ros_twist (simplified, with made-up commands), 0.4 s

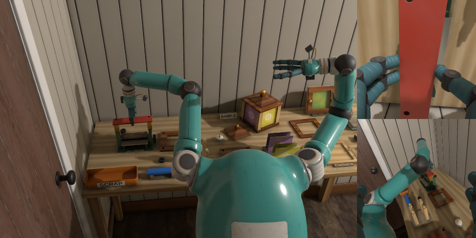R 312 -122 1294, 22 96 -19, 96 -25 -16, 126, tips 0 -75 146, 12 74 147, -12 74 147. L 495 484 953, 3 0 -100, -100 -9 -3, 40, tips 0 30 145, 12 -26 146, -12 -27 146. Base. Camera -812 234 1878, 81 2 -58, 0 -100 -3

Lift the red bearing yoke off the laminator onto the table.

right_twist: {linear: {x: 0.000, y: 0.000, z: 0.000}, angular: {x: 0.00, y: 0.00, z: 0.00}}
right_gripper: {position: 0.126}
right_thumb: {thumb_x: 0.000, thumb_y: 0.000, thumb_z: 0.000}
right_index: {index_x: 0.000, index_y: 0.000, index_z: 0.000}
right_middle: {middle_x: 0.000, middle_y: 0.000, middle_z: 0.000}
left_twist: {linear: {x: -0.041, y: 0.006, z: 0.106}, angular: {x: 0.00, y: 0.00, z: 0.00}}
left_gripper: {position: 0.025}
left_thumb: {thumb_x: 0.000, thumb_y: -0.002, thumb_z: 0.002}
left_index: {index_x: 0.000, index_y: 0.005, index_z: 0.000}
left_middle: {middle_x: 0.000, middle_y: 0.008, middle_z: -0.001}
cmd_vel: {linear: {x: 0.000, y: 0.000}, angular: {z: 0.000}}
